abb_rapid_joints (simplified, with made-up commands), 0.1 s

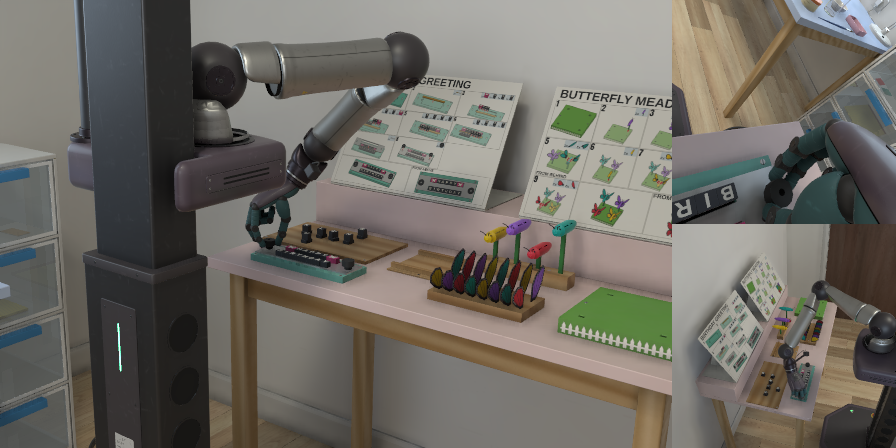R joints 31 87 55 99 -46 49 -96, 385 159 38, 1 0 -100, -69 72 0, 18, tips 16 29 124, 24 62 125, 6 63 126, -10 40 64, -21 39 58. Torso joints 770. Base. Camera -999 -1054 589, 77 58 -27, 60 -80 2
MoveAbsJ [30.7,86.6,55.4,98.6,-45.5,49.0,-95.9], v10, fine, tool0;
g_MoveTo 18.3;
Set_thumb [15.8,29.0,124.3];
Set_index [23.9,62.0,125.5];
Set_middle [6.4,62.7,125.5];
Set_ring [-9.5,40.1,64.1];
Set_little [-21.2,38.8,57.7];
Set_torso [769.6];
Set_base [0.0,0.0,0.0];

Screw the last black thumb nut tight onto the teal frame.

MoveAbsJ [34.8,81.9,49.7,107.9,-44.3,25.5,-76.0], v400, fine, tool0;
g_MoveTo 3.3;
Set_thumb [15.9,41.0,121.3];
Set_index [22.9,55.9,123.6];
Set_middle [6.3,55.8,123.4];
Set_ring [-9.5,40.1,61.3];
Set_little [-20.1,39.3,55.3];
Set_base [0.0,-0.2,0.0];
